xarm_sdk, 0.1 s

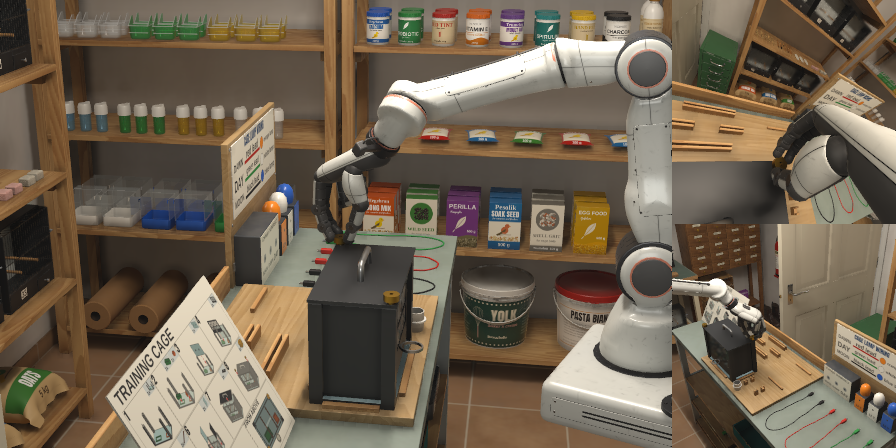R 617 131 243, 0 1 -100, 99 -16 -1, 15, tips 22 48 175, 34 84 177, 9 85 177, -14 61 80, -31 60 72. Base. Camera -323 1701 889, 49 -81 -32, -86 -52 -1
arm.set_servo_cartesian([616.9, 130.7, 243.3, -179.7, -0.6, 80.5])
arm.set_gripper_position(95)
arm.move_thumb(21.7, 48.2, 175.2)
arm.move_index(34.1, 84.0, 177.4)
arm.move_middle(8.6, 85.5, 176.7)
arm.move_ring(-14.1, 61.2, 79.7)
arm.move_little(-31.3, 59.8, 72.4)
base.move(0.0, 0.0, 0.0)

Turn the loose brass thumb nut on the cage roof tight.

arm.set_servo_cartesian([616.5, 131.1, 243.4, -179.5, -0.1, 63.0])
arm.set_gripper_position(3)
arm.move_thumb(25.5, 75.1, 165.2)
arm.move_index(30.7, 68.4, 172.1)
arm.move_middle(7.5, 72.3, 170.7)
arm.move_ring(-14.3, 61.5, 79.4)
arm.move_little(-30.8, 59.8, 72.6)
